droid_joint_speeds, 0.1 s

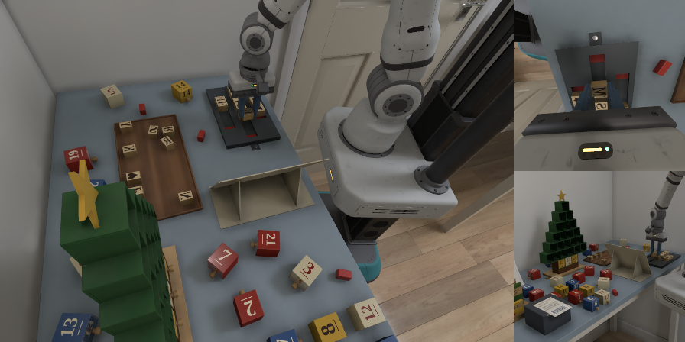R joints 9 13 137 0 30 64, 403 -53 61, 0 0 -100, 96 29 0, 29. Torso joints 434. Base. Camera 463 564 601, -11 -60 -79, -99 4 11

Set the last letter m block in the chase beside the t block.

[0.00, 0.12, 0.05, 0.00, -0.18, 0.00, 1.00, 0.000, 0.000, 0.000, 0.00]
